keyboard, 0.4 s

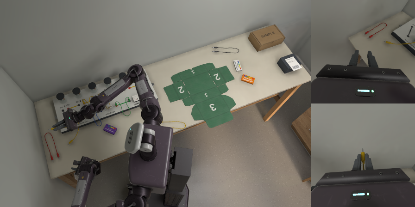R -582 1436 576, -90 23 -37, -39 -2 92, 11. L -492 1609 397, -73 65 22, 29 0 96, 27. Base. Camera 2612, 0 89 45, 100 0 0

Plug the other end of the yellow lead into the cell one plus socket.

R> d84 f69 s25 i2 q12 l3 x11
